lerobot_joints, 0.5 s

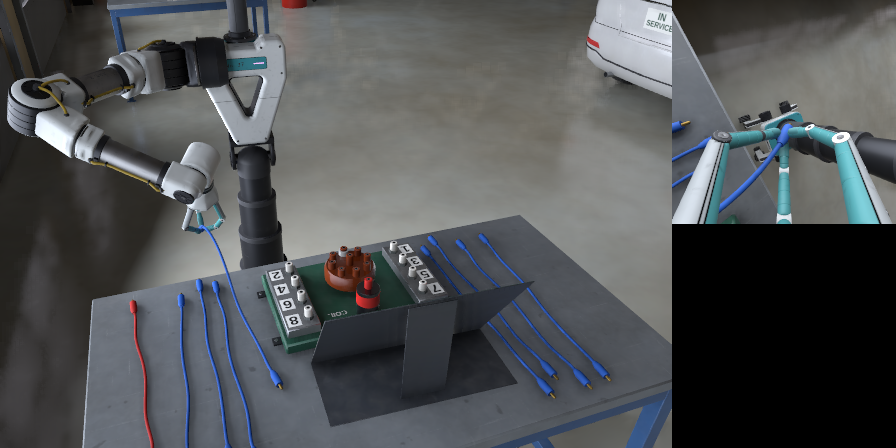R joints 97 46 -123 120 -76 78 114, 235 -170 123, -46 -9 -88, -61 76 24, 11, tips 0 -12 198, 11 7 199, -10 6 199. Torso joints 438. Base. Camera 1539 -84 935, -82 18 -54, 22 98 -1
{"j1.pos": 96.9, "j2.pos": 46.3, "j3.pos": -123.3, "j4.pos": 119.7, "j5.pos": -75.6, "j6.pos": 78.0, "j7.pos": 114.3, "grip.pos": 7, "thumb_x.pos": 0.0, "thumb_y.pos": -12.0, "thumb_z.pos": 197.9, "index_x.pos": 10.8, "index_y.pos": 6.7, "index_z.pos": 198.6, "middle_x.pos": -10.0, "middle_y.pos": 6.1, "middle_z.pos": 199.0, "t1.pos": 438.0, "forward.pos": 0.0, "left.pos": 0.0, "turn_left.pos": 0.0}

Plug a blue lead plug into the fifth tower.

{"j1.pos": 113.4, "j2.pos": 58.2, "j3.pos": -115.4, "j4.pos": 131.8, "j5.pos": -70.3, "j6.pos": 86.6, "j7.pos": 117.5, "grip.pos": 11, "thumb_x.pos": 0.0, "thumb_y.pos": 7.9, "thumb_z.pos": 190.0, "index_x.pos": -17.2, "index_y.pos": -7.3, "index_z.pos": 184.6, "middle_x.pos": 17.0, "middle_y.pos": -13.9, "middle_z.pos": 184.0, "t1.pos": 438.3, "forward.pos": -0.1, "left.pos": 0.1, "turn_left.pos": 0.0}
